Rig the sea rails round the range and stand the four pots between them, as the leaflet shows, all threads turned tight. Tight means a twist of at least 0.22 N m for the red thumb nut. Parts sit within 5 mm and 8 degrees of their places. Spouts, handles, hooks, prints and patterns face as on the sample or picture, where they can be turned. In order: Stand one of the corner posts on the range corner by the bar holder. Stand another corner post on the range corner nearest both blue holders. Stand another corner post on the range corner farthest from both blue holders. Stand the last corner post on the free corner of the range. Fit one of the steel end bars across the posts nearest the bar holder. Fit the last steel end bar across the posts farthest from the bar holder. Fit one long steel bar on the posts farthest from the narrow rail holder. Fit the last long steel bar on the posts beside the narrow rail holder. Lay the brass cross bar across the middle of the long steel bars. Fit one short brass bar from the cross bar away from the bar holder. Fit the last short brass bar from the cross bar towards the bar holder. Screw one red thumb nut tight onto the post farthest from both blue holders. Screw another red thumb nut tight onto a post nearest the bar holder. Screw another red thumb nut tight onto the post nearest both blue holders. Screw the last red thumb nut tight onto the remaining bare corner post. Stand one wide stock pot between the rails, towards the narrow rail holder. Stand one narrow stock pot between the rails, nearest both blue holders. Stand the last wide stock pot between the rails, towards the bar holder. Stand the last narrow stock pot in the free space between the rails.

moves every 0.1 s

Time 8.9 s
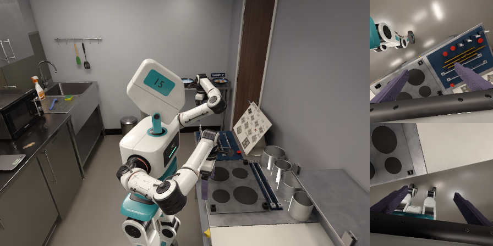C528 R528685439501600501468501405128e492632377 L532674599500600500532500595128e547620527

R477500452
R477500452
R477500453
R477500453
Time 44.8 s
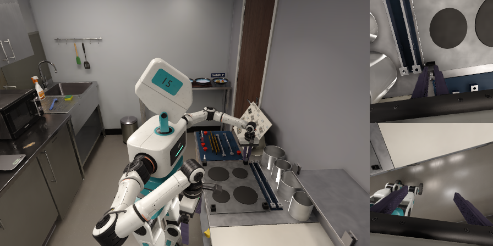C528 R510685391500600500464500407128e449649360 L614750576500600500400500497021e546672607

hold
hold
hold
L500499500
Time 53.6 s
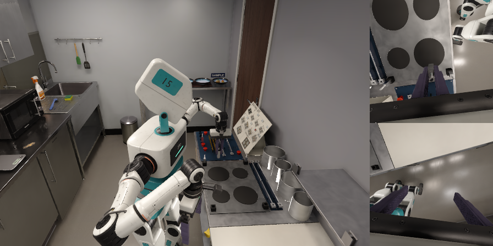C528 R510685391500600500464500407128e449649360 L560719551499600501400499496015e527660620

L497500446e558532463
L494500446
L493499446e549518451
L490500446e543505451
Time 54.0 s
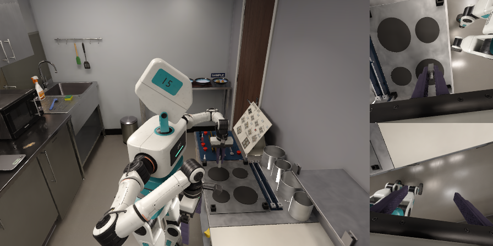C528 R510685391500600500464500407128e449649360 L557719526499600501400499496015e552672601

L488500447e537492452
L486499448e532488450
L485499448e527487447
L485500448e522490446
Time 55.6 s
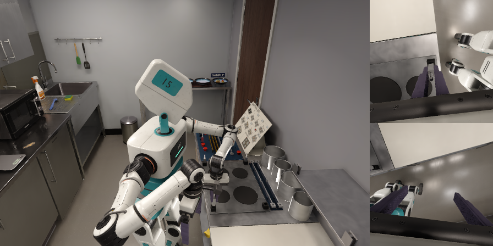C528 R510685391500600500464500407128e449649360 L543741474499600500400499496015e572674543

hold
hold
hold
L500501500
L500503500
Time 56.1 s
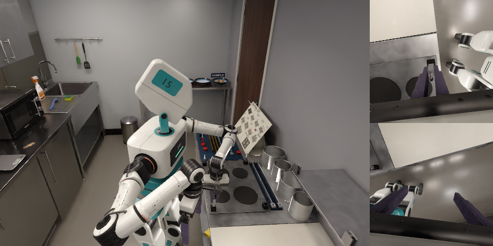C528 R510685391500600500464500407128e449650360 L543743474499600500400499496015e572674543

L499505500
L499505500
L500505500
L500504500
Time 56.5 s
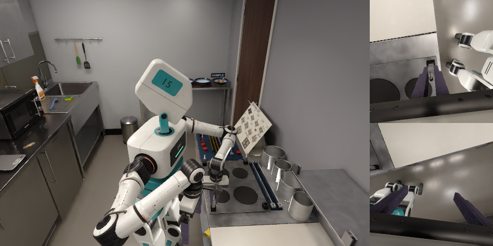C528 R510685391500600500464500407128e449650360 L543745474499600500400499496015e571675543

L500502500
hold
hold
L500505500
L500510500
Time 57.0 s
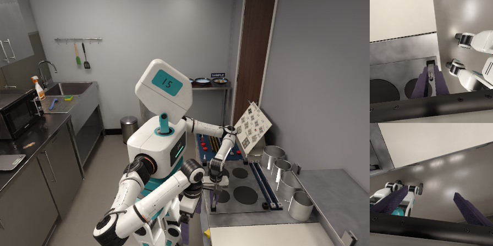C528 R510685391500600500464500407128e449650360 L543746474499600500400499496015e571676543

L500511500
L500510500499500500525
L500506500
hold
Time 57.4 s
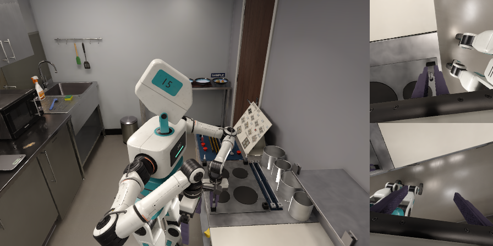C528 R510685391500600500464500407128e449649360 L543750474499600500400499496015e571678544

hold
hold
hold
L500499500
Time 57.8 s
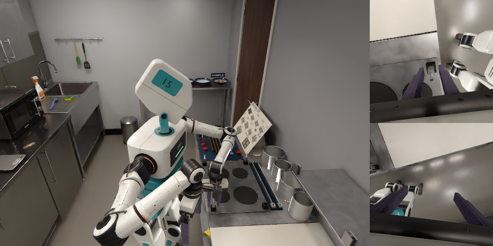C528 R510685391500600500464500407128e449650360 L543750474499600499400499496040e571678544

L500492500
L500483500
L500474500
L500467501
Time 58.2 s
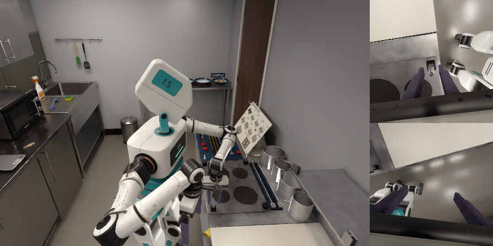C528 R510685391500600500464500407128e449650360 L543743474499600499400499496040e571675544

L501462503
L502462509
L507473525501500500500
L512487541
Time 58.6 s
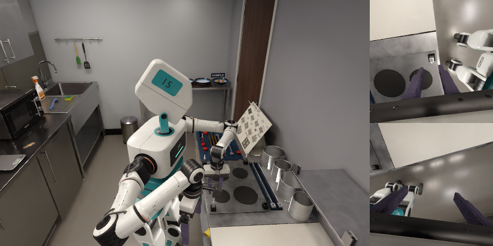C528 R510685391500600500464500407128e449650360 L545728479500600500400500496040e573667549

L514495549
L514499551
L514500551
L514500552e480494558
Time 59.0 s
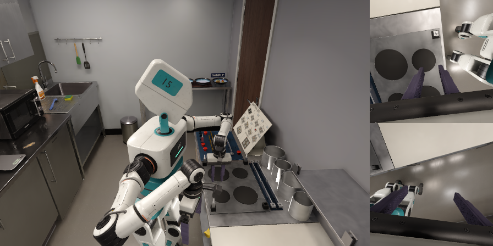C528 R510685391500600500464500407128e449650360 L551727501499600499400499496040e568667575

L514500552e474493558
L514500551
L513501552
L512501552
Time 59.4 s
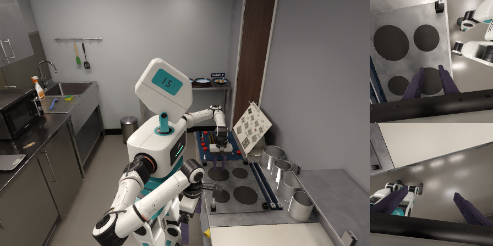C528 R510685391500600500464500407128e449649360 L557727525499600499400499496040e554664600

L510500552
L507500553
L503500553
L501500553
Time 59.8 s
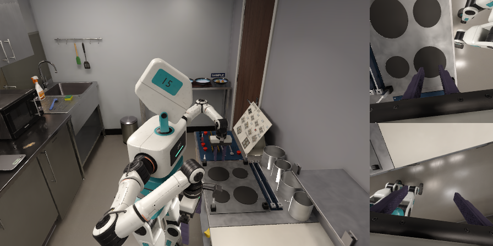C528 R510685391500600500464500407128e449649360 L559727548499600499400499496040e531661618

L499499553
L496500554e444493518
L493500553
L491500552
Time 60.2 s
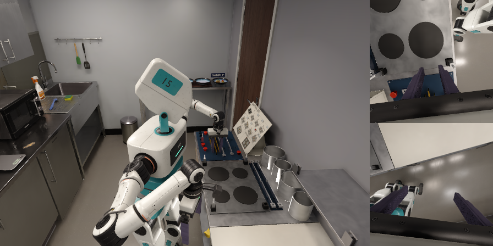C528 R510685391500600500464500407128e449649360 L558727572500600499400500496040e505657626

L489500553
L488500552
L488500552e460498496
L489500552e465499495
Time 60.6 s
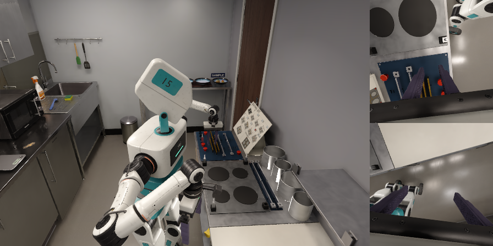C528 R510685391500600500464500407128e449649360 L552727595499600499400499496040e484654626

L489500552e471498494
L489500552e476497494
L489500552e480500495
L489499552e485501496
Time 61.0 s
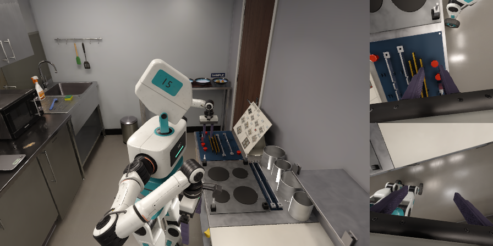C528 R510685391500600500464500407128e449649360 L547727619500600499400500496040e472654623

L488500552e490501497
L489501551e493501498
L490505546
L492510538
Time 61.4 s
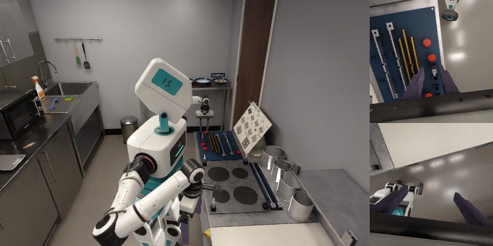C528 R510685391500600500464500407128e449649360 L542728641500600499400499496040e470655622

L495514523
L498515509
L500509502
hold
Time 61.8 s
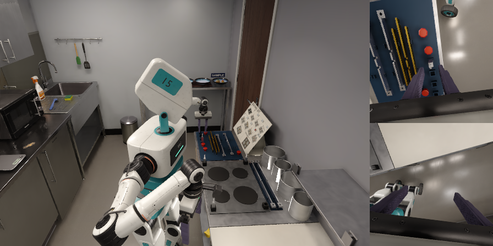C528 R510685391500600500464500407128e449649360 L540733647499600499400499496040e470655623

L501500500
hold
L500501500
L501506500
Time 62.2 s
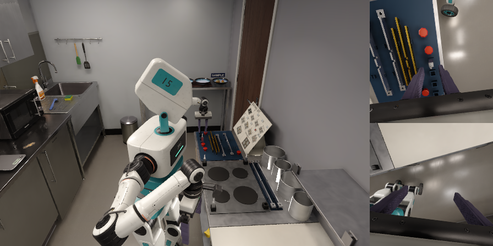C528 R510685391500600500464500407128e449649360 L540734647499600500400499496040e470655623

L501511500501499499500
L501515500e499506500
L500517500e502508501
L501518500e502507501
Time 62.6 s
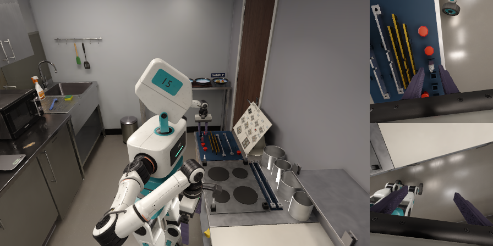C528 R510685391500600500464500407128e449649360 L541741647500600501400500495040e471658623

L500518500
L500518500
L500518500
L500516500
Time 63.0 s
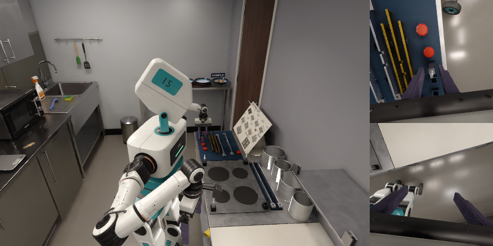C528 R510685391500600500464500407128e449649360 L541749647500600501400500495040e472659624

L500512500
L500506500
hold
hold
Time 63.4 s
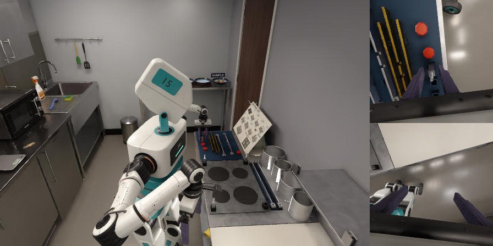C528 R510685391500600500464500407128e449649360 L541751647500600501400500495040e473660624

L500492500
L500483500
L500474500e494496498
L500468500e494495498
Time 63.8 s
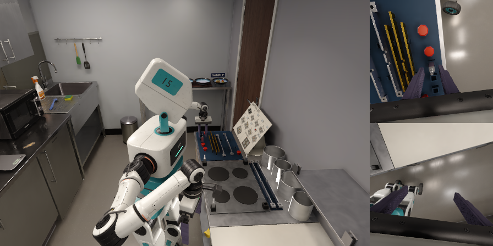C528 R510685391500600500464500407128e449649360 L541742647501600501400501495040e471659623

L500462500e495492498
L500459499e496488498
L502458496e499491499
L504461491
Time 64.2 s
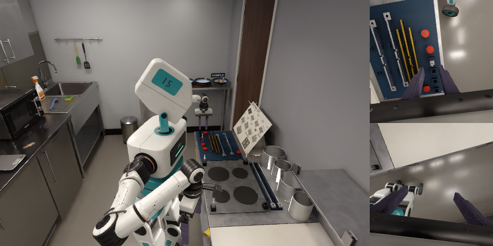C528 R510685391500600500464500407128e449649360 L541724646501600501400501495040e470654622

L510474476
L517488461
L522496453
L522499451e517500505
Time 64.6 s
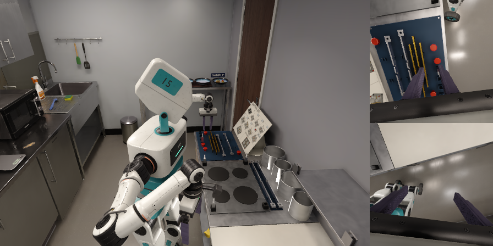C528 R510685391500600500464500407128e449649360 L548719631500600501400500495040e473652623

L521500451e521504506
L522500452
L522501452
L522501451
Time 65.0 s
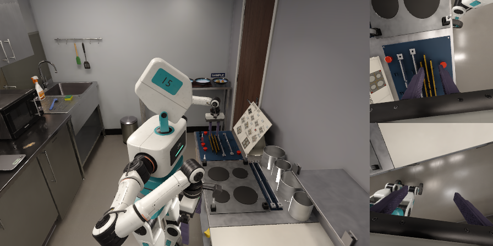C528 R510685391500600500464500407128e449649360 L559719607500600501400500495040e485652626

L522500451
L521500452
L521500452e545511498
L522500451
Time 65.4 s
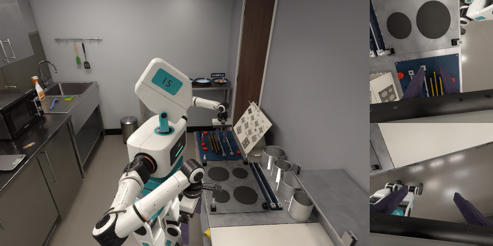C528 R510685391500600500464500407128e449649360 L569719585500600501400500495040e503655626

L523500451
L521500452
L521500452
L522500452
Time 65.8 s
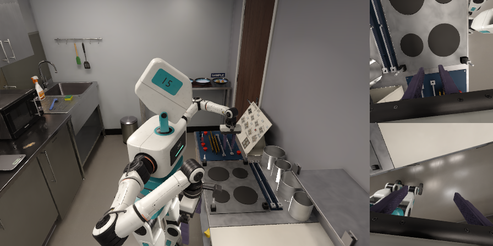C528 R510685391500600500464500407128e449649360 L577719567500600501400500495040e527659620

L522501452
L522500452
L522500451
L521500452
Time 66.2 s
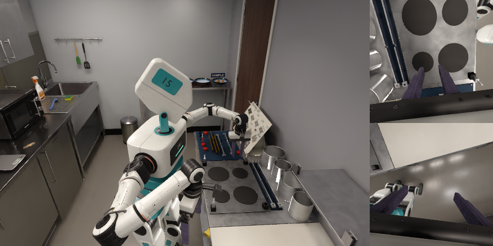C528 R510685391500600500464500407128e449649360 L589719542500600501400500495040e548664607

L521502452
L521504452
L521507452
L521509452e524501457
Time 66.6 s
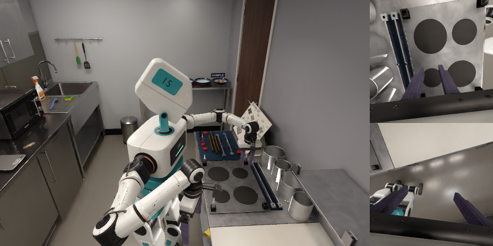C528 R510685391500600500464500407128e449649360 L598721521499600501400499495040e562667588

L521512453
L521514454
L521516454
L520517454
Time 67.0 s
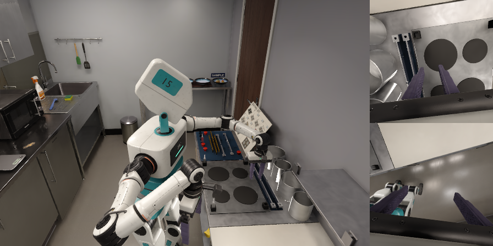C528 R510685391500600500464500407128e449649360 L607728500499600501400499495040e571668567

L520518454
L520518455
L519519459
L517521466
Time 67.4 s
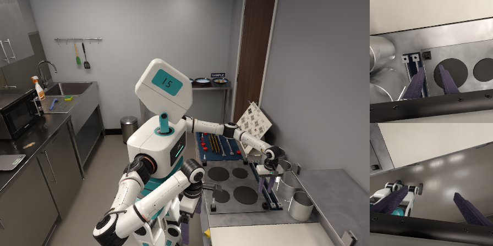C528 R510685391500600500464500407128e449649360 L616736481499600501400499495040e572670543

L511520479
L506516491
L503510498
hold
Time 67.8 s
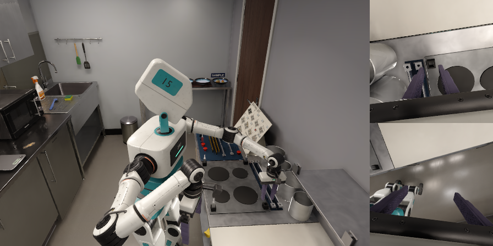C528 R510685391500600500464500407128e449649360 L618742477500600501400500495040e571672534

hold
hold
L500492500
L500483501
